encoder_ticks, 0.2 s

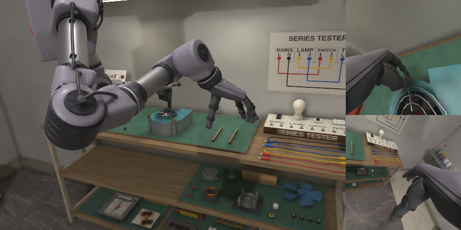R joints -24 56 140 26 -69 42, 380 -360 335, 0 0 -100, 100 0 0, 96, tips 15 -12 123, 26 105 124, 5 106 125, -16 106 122, -40 102 103. L joints 4 6 80 -30 -73 77, 446 413 111, 0 -1 -100, -32 -95 1, 3, tips 18 -33 124, 22 -59 125, 5 -43 72, -11 -40 63, -27 -38 57. Torso joints 650. Base. Camera 14 -1007 667, 28 88 -38, 94 -33 -8
1777,2683,3638,2339,1259,2530,96,15,-12,123,26,105,124,5,106,125,-16,106,122,-40,102,103,2088,2120,2963,1711,1212,2929,3,18,-33,124,22,-59,125,5,-43,72,-11,-40,63,-27,-38,57,650,0,0,2048

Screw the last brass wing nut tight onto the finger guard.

1779,2681,3638,2340,1258,2528,96,15,-12,123,26,105,124,5,106,125,-16,106,122,-40,102,103,2063,2138,2993,1750,1270,2834,0,15,-44,121,21,-49,122,5,-43,69,-11,-40,60,-27,-38,55,650,0,0,2048
